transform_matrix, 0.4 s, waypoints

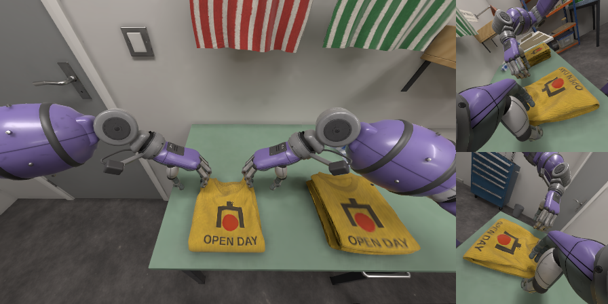R 423 -95 884, -7 5 -100, 19 98 4, 44, tips 15 17 124, 21 76 125, 4 77 125, -12 77 122. L 424 100 883, -8 -5 -100, -17 98 -4, 44, tips 15 -17 124, 21 -76 125, 4 -76 125, -12 -77 122. Base. Head 0 45. Camera 186 0 1247, 71 0 -71, 0 -100 0
right matrix: -0.980 0.186 -0.072 0.423 0.183 0.982 0.053 -0.095 0.081 0.039 -0.996 0.884; gripper: 0.044; thumb: 0.015 0.017 0.124; index: 0.021 0.076 0.125; middle: 0.004 0.077 0.125; ring: -0.012 0.077 0.122
left matrix: -0.982 -0.174 -0.076 0.424 -0.171 0.984 -0.053 0.100 0.084 -0.039 -0.996 0.883; gripper: 0.044; thumb: 0.015 -0.017 0.124; index: 0.021 -0.076 0.125; middle: 0.004 -0.076 0.125; ring: -0.012 -0.077 0.122
base: 0.000 0.000 0.000
head: -0.001 0.784

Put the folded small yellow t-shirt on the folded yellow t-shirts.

right matrix: -0.995 0.101 0.005 0.409 0.101 0.991 0.084 -0.078 0.003 0.084 -0.996 0.825
left matrix: -0.997 -0.083 0.005 0.410 -0.083 0.993 -0.089 0.085 0.003 -0.090 -0.996 0.824; index: 0.020 -0.077 0.125; middle: 0.004 -0.077 0.125
